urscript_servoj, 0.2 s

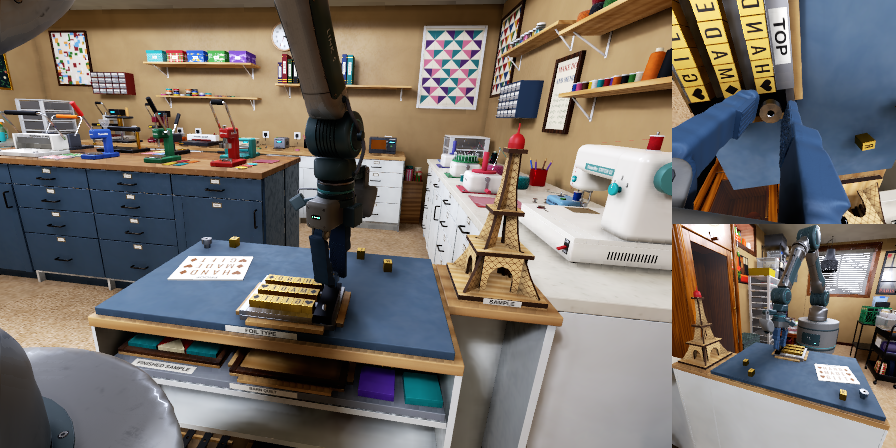R joints 5 37 111 -1 28 96, 559 -45 66, 7 -2 -100, 98 -17 8, 30. Torso joints 206. Base. Camera 11 -259 340, 89 35 -30, 38 -92 3
servoj([0.0808, 0.6479, 1.9339, -0.0201, 0.4819, 1.6810])
rq_move(170)
set_torso([0.206])
set_base([0.000, 0.000, 0.0000])

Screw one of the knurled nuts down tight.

servoj([0.0856, 0.6477, 1.9323, 0.0596, 0.4905, 1.1100])
